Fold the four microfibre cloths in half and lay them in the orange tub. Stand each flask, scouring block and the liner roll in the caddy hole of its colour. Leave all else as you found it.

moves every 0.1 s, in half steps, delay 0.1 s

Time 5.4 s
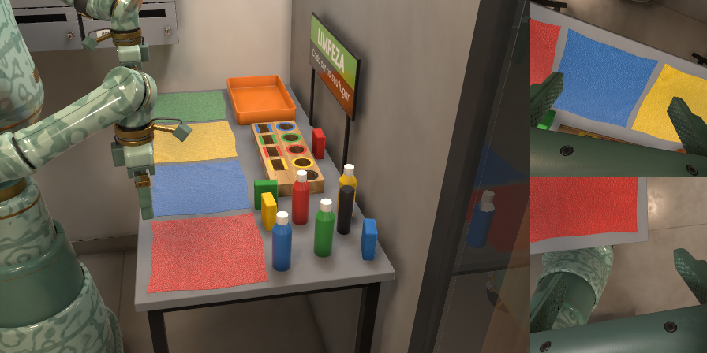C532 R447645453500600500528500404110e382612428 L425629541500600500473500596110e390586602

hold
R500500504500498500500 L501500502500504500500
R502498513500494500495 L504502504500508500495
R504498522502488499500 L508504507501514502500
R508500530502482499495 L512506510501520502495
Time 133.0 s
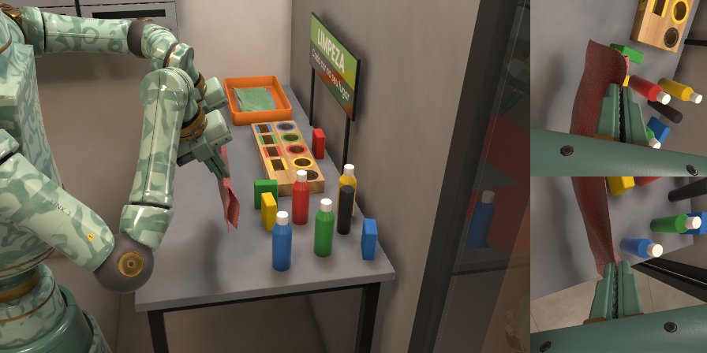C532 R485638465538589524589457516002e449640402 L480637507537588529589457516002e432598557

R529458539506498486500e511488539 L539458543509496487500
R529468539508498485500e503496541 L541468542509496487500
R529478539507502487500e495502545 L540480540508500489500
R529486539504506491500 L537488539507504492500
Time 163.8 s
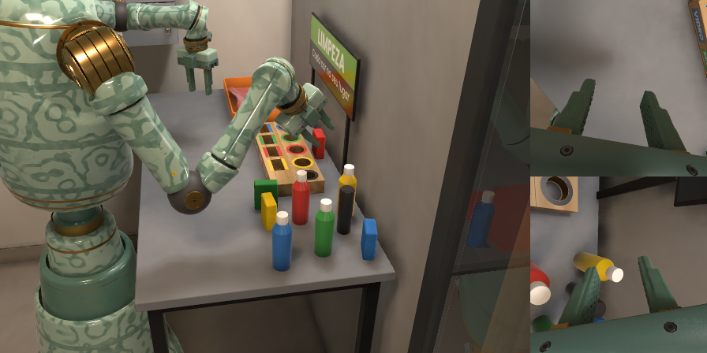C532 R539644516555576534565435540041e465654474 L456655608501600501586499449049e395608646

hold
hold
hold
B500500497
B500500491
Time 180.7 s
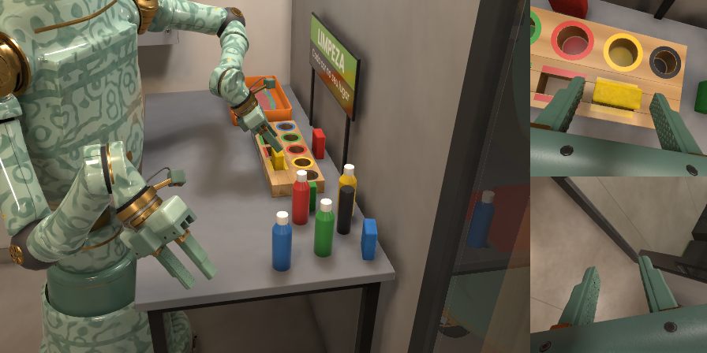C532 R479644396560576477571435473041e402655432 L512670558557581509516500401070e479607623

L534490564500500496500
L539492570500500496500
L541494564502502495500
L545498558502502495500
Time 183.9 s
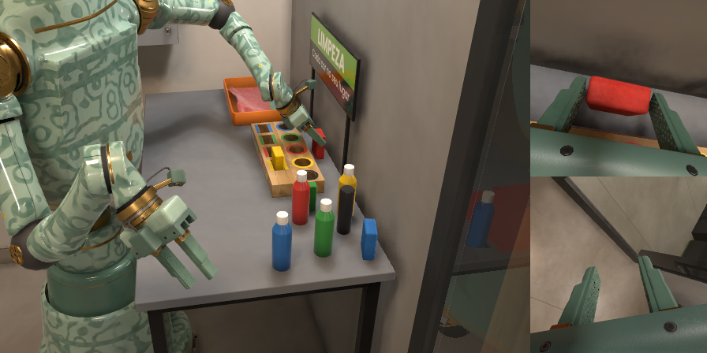C532 R479644396560576477571435473041e402655432 L544682588563577509514500401067e472602632

hold
L500500500500500500497
L500500500
L500500500500500500497
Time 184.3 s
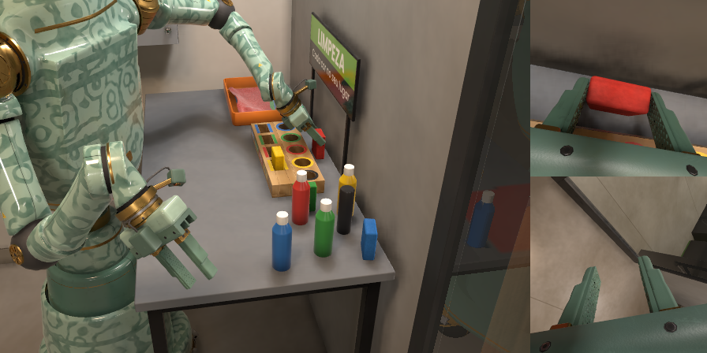C532 R479644396560576477571435473041e402655432 L544682588563577509514500401061e472602632

hold
L498498501499500498497
hold
hold
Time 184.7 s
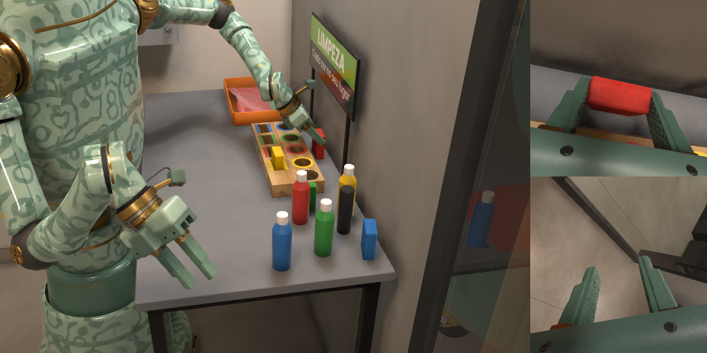C532 R479644396560576477571435473041e402655432 L544682588564576509514500401058e472602632

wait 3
L500488500
L500474500
L497460499
L497452499501500502500
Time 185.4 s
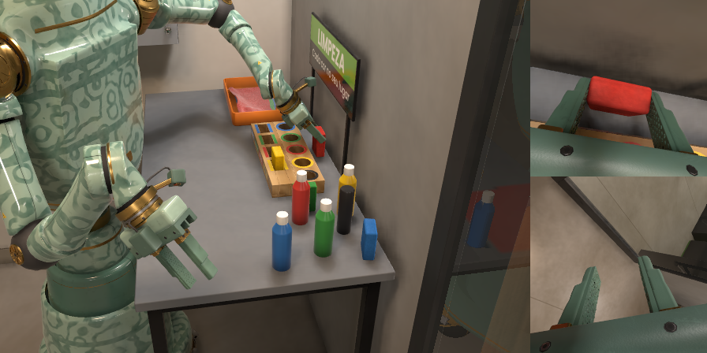C532 R479644396560576477571435473041e402655432 L544680588564576509514500401058e471601633

L497450499
L494456496
L474466493
L451476486
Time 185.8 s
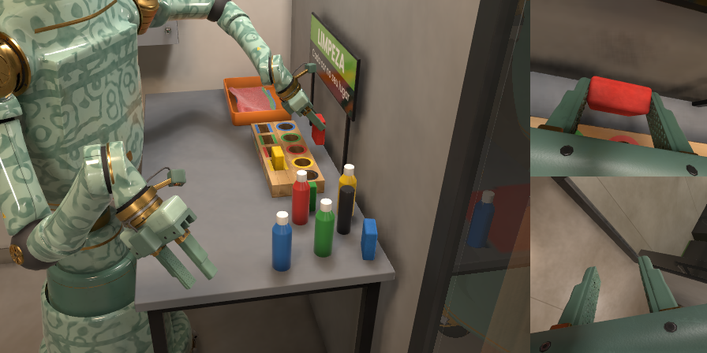C532 R479644396560576477571435473041e402655432 L543669587563577509514500401058e469597635

L439486481
L438494479
L441500480500498500500
L442502482
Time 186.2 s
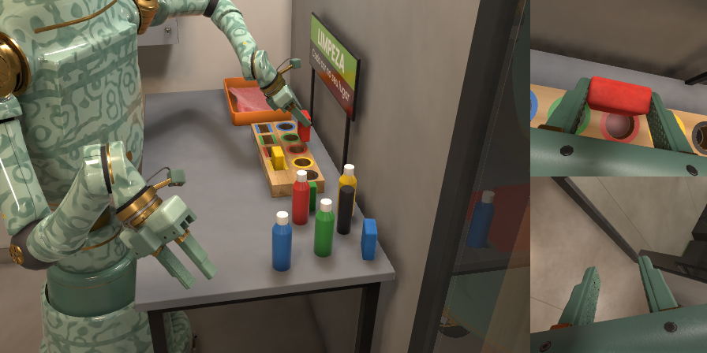C532 R479644396560576477571435473041e402655432 L531666584564577509514500401058e466595638

L441506480
L444506481
L448508481
L455510482500498500500e511510490
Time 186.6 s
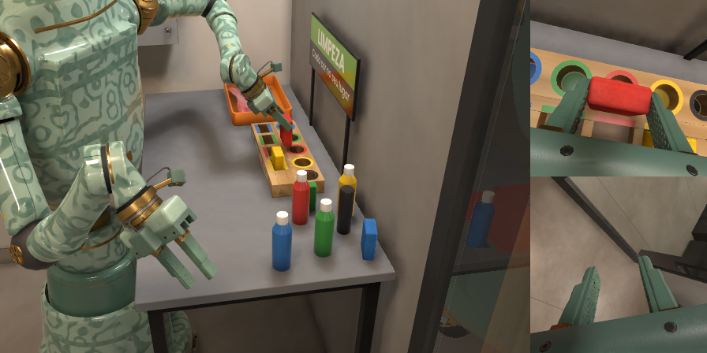C532 R479644396560576477571435473041e402655432 L518667580564577510515500401058e465596638

L466510486
L478506491
L487504497
L496502500
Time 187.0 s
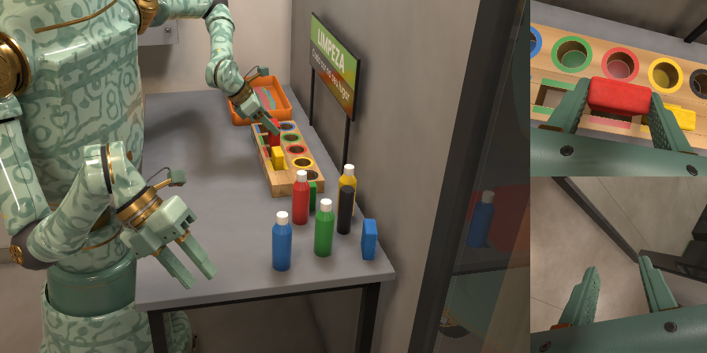C532 R479644396560576477571435473041e402655432 L511669576564576510516500401058e466598637

hold
hold
hold
L499504498
L501508497
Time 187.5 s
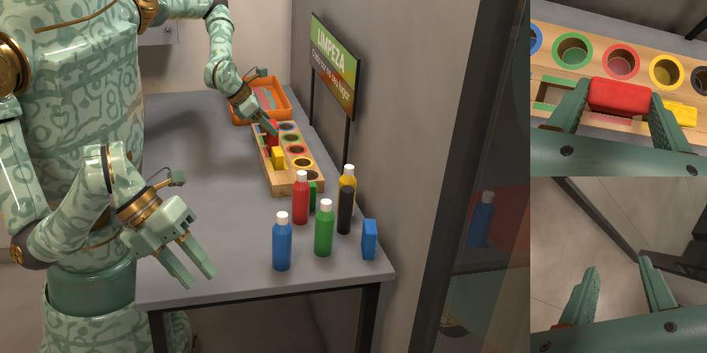C532 R479644396560576477571435473041e402655432 L510669576563577510516500401058e466598637

L501510497
L499510498
L497510499
L497510499
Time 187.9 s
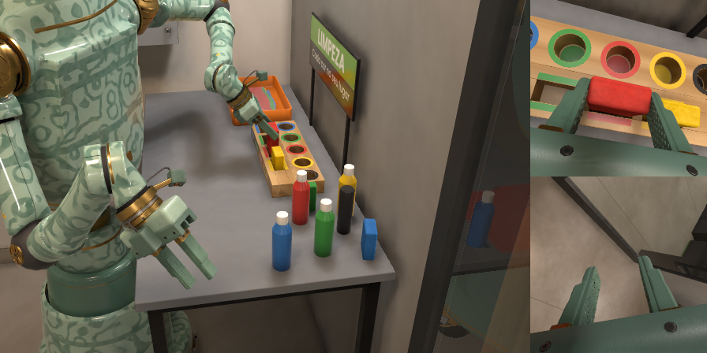C532 R479644396560576477571435473041e402655432 L510671576563577510516500401058e467599636

L500510500
L500510500
L500510500
L498510501
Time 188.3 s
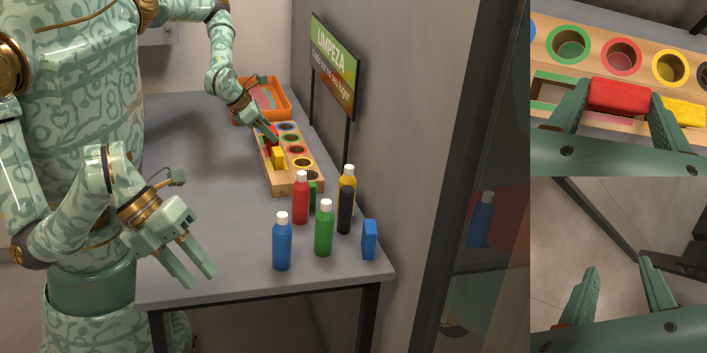C532 R479644396560576477571435473041e402655432 L510674576563577510516500401058e468601635

L498510501
L500510500
L500510500
L498512501
